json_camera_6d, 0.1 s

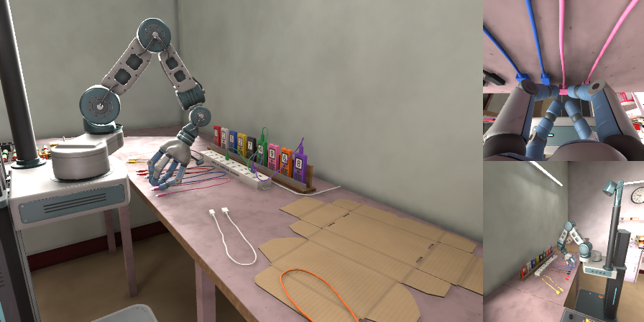R -281 71 1053, -53 84 -10, -8 -16 -98, 21, tips 0 -23 157, 22 0 156, 0 17 155, -16 0 156. Base. Camera 416, 1 -95 -30
{"arm": {"position": [-0.281, 0.071, 1.053], "rotation": [0.844, 0.516, -0.149, -0.076, -0.161, -0.984], "gripper": 0.021, "thumb": [0.000, -0.023, 0.157], "index": [0.022, 0.000, 0.156], "middle": [0.000, 0.017, 0.155], "ring": [-0.016, 0.000, 0.156]}, "base": [0.000, 0.000, 0.000]}

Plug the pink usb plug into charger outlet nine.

{"arm": {"position": [-0.277, 0.060, 1.070], "rotation": [0.776, 0.594, -0.212, -0.092, -0.225, -0.970], "gripper": 0.019, "thumb": [0.000, -0.021, 0.156], "index": [0.019, 0.000, 0.155], "middle": [0.000, 0.017, 0.156], "ring": [-0.015, 0.000, 0.156]}, "base": [0.000, 0.000, 0.000]}
